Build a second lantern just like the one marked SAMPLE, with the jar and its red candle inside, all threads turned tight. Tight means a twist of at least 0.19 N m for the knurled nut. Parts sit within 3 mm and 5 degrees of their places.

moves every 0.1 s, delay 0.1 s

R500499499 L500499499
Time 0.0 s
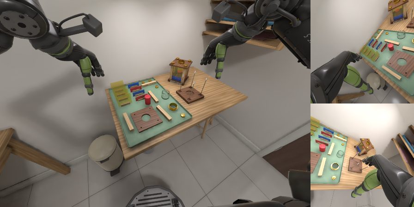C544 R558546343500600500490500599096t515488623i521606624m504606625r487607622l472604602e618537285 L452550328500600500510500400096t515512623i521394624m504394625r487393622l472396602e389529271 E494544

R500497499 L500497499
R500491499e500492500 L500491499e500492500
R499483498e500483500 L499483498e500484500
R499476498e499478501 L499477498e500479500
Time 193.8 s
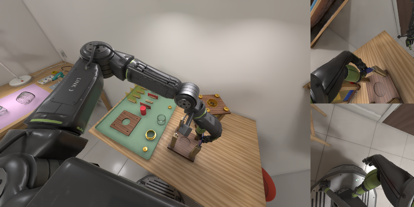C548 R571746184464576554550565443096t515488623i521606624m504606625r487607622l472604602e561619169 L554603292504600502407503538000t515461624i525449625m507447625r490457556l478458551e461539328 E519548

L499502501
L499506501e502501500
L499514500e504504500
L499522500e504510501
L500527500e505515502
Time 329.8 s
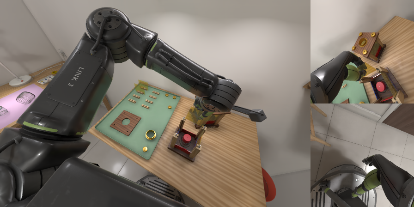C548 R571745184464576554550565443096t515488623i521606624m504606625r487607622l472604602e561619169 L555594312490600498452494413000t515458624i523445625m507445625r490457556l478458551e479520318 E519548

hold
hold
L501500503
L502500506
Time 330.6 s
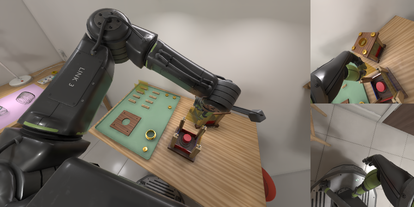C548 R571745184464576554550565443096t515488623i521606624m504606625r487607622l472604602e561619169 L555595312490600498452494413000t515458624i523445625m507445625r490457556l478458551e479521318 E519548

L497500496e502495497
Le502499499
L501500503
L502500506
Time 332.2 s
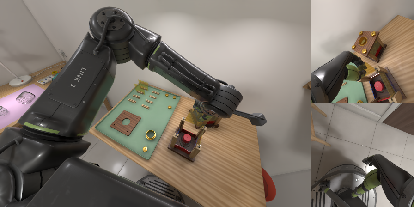C548 R571746184464576554550565443096t515488623i521606624m504606625r487607622l472604602e561619170 L555596311491600500455496411000t515458624i523445625m507445625r490457556l478458551e481520317 E519548

L499500502499505499500
hold
L498499499500496500500
L498499499500492499500
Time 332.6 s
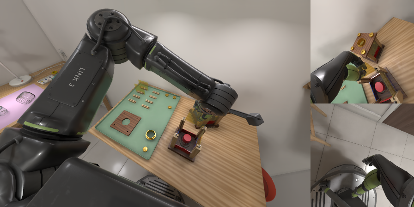C548 R571746184464576554550565443096t515488623i521606624m504606625r487607622l472604602e561619170 L555596311492600499449496414000t515459624i523445625m505445625r490457556l478458551e479521318 E519548

L498499499500494499500
hold
L499499502499504499500
L500500503499509499500
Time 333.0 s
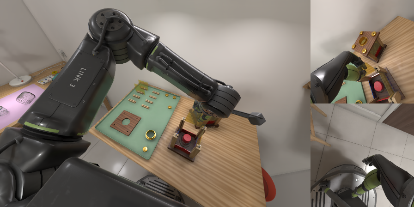C548 R571746184464576554550565443096t515488623i521606624m504606625r487607622l472604602e561619170 L555596311493600499456496410000t515459624i523445625m505445625r490457556l478458551e480521318 E519548

L500500502500507499500
L499500501
L498500500500495500500
L497499498499490499500
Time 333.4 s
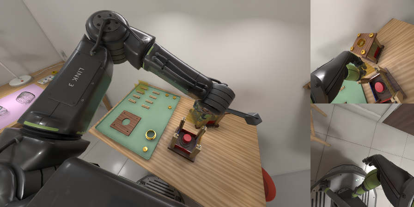C548 R571746184464576554550565443096t515488623i521606624m504606625r487607622l472604602e561619170 L555596311494600499448496414000t515459624i523445625m505446625r490457556l478458551e478522319 E519548

L498499499499493499500
hold
L499500502500505499500e496498500
L500500502500510499500
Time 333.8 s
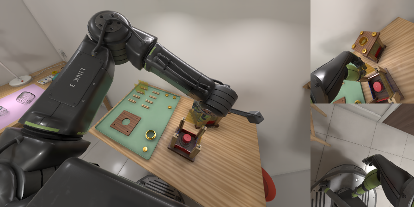C548 R571746184464576554550565443096t515488623i521606624m504606625r487607622l472604602e561619170 L555596311495600497456495410000t514459624i523446625m505445625r490457556l478458551e479522319 E519548

L500499502499508499500
L499499501499502499500
L498499500500494499500
L497499498500489500500
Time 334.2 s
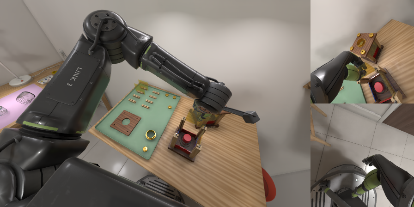C548 R571745184464576554550565443096t515488623i521606624m504606625r487607622l472604602e561619169 L555596312496600497448495415000t515459624i523445625m505446625r490457556l478458551e477522319 E519548

L498499498500492500500
L498500500500498499500
L497500501501503498500
L497500501502506497500
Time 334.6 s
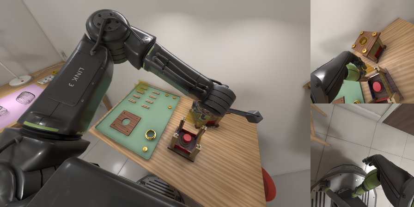C548 R571745184464576554550565443096t515488623i521606624m504606625r487607622l472604602e561619169 L554596311497600497457496410000t514459624i523446625m505445625r490457556l478458551e478521319 E519548

L497500500503505496500
L497500499503502496500
L497500499
hold
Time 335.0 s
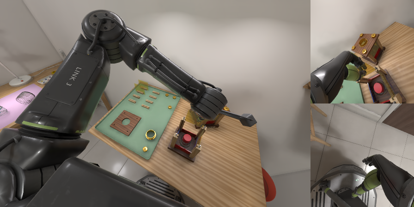C548 R571745184464576554550565443096t515488623i521606624m504606625r487607622l472604602e561619169 L554597311502600501451502413000t514459624i523446625m505445625r490457556l478458551e476522320 E519548

hold
hold
L499502501
L499506501t501486495i498507497m500507497
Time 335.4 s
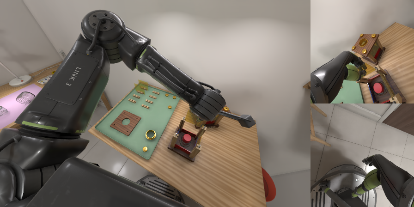C548 R571745184464576554550565443096t515488623i521606624m504606625r487607622l472604602e561619169 L553597311502600501451502413000t514459624i523446625m505445625r490457556l478458551e475522320 E519548

L499514500
L499522500e508510502
L499527500
L499528501
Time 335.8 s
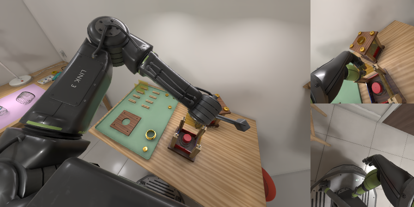C548 R571746184464576554550565443096t515488623i521606624m504606625r487607622l472604602e561619170 L554603311502600501451502413000t514459624i523446625m506445625r490457556l478458551e477525321 E519548

L499525500
L499519500
L499512500
L499507500
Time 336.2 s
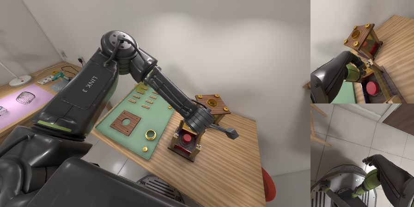C548 R571746184464576554550565443096t515488623i521606624m504606625r487607622l472604602e561619170 L553614311502600501451502413000t514459624i522446625m506445625r490457556l478458551e480532322 E519548

hold
L499500501
hold
hold
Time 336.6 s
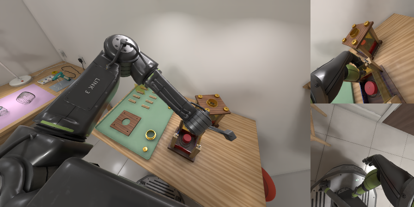C548 R571746184464576554550565443096t515488623i521606624m504606625r487607622l472604602e561619170 L553617311502600501451502413000t514459624i522446625m506446625r490457556l478458551e481534322 E519548

hold
Lt501489496i500505498m500505497
Lt500496499i500502499m500502499
Lt500501500i500499500m500499500
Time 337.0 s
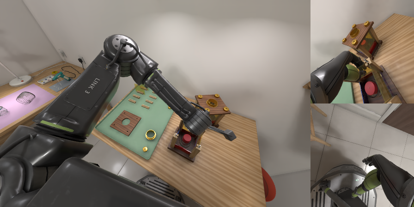C548 R571746184464576554550565443096t515488623i521606624m504606625r487607622l472604602e561619170 L553617311502600501451502413000t514459624i523446625m506445625r490457556l478458551e481534322 E519548

Lt500503500i500497500m500497500
Lt500505500i500495500m500495500
Lt501508500i500493500m500494500r500502503l500502504
Lt501506500i500496501m500496500l500501503
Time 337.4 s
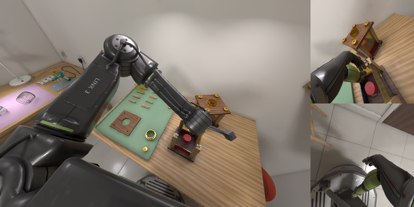C548 R571746184464576554550565443096t515488623i521606624m504606625r487607622l472604602e561619170 L553616311502600501451502413005t514462624i523443625m506442625r490457556l478458551e481534322 E519548

Lr500502507l501502506
Lr500500504
Lr500500503l500500503
Li501500500r500500502l500500502
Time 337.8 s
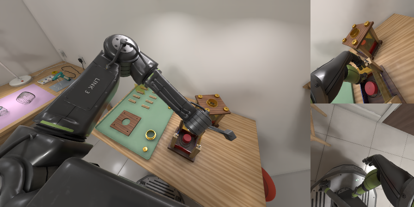C548 R571746184464576554550565443096t515488623i521606624m504606625r487607622l472604602e561619170 L553616311502600501451502413014t515468624i523438626m506438625r490459562l479461557e481534322 E519548

Lr500500502
Lr500500502
L499498500r500500502l501500501
L499489500e498490498
L499477502t500503500i500497500m501497500r500501501e494483497
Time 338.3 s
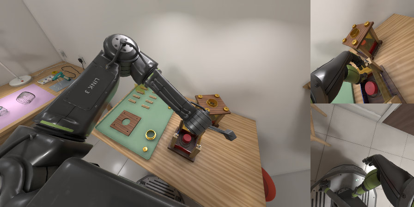C548 R571746184464576554550565443096t515488623i521606624m504606625r487607622l472604602e561619170 L553616311502600501451502413014t515468624i524439626m506438625r490459565l479461559e481534322 E519548

L497466506e487478497
L495462514e480477498
L490473530e473486502
L485488545e468498507
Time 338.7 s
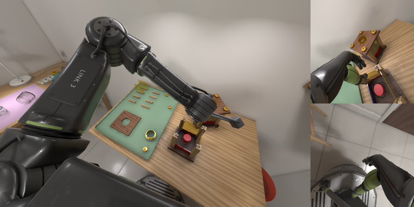C548 R571746185464576554550565443096t515488623i521606624m504606625r487607622l472604602e561619170 L552602316503600501451503413020t515471624i524436626m507436625r490460566l479461559e475525321 E519548

L480496553e466502507
L478499553500499500500
L476500551
L474501548
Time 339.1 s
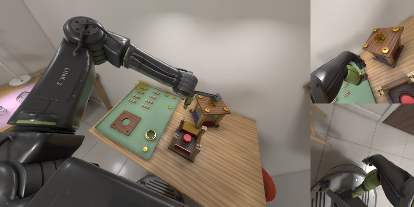C548 R571745184464576554550565443096t515488623i521606624m504606625r487607622l472604602e561619169 L544600338502600501452502412020t515471624i524436626m507435625r490460566l479461559e461525324 E519548

L471503547500500501500
L469504546e473507501
L467505544e474507500
L465505542e474510500
